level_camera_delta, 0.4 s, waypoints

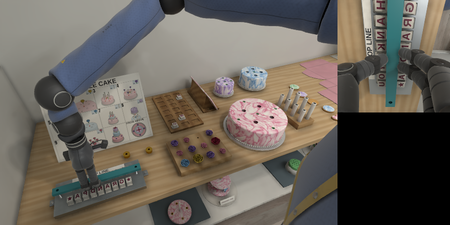R -293 641 424, 1 100 -3, 33 -3 -94, 18, tips 0 -23 176, 15 18 177, -15 18 178. Camera 1563, -2 64 77, 100 3 0

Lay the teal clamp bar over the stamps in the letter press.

R501505501500500500485t500527488i500478490m500479491
